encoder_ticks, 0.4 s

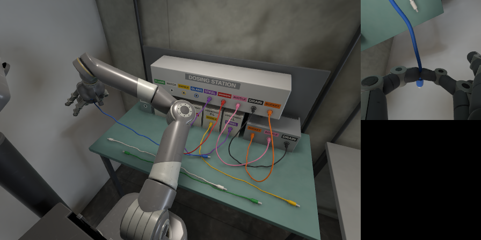R joints -7 73 117 95 -123 107 -83, 366 565 1127, 16 51 -84, -92 38 6, 0, tips 0 -13 158, 30 94 177, 0 7 161, -30 106 172. Torso joints 671. Base. Camera -73 -213 1648, 65 40 -65, 50 -86 -2
1963,2881,3384,3134,654,3265,1105,0,0,-13,158,30,94,177,0,7,161,-30,106,172,671,0,0,2048

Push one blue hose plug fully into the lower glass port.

1935,2811,3397,3101,643,3304,1167,0,0,8,143,30,94,177,0,-25,135,-30,107,171,670,0,0,2048
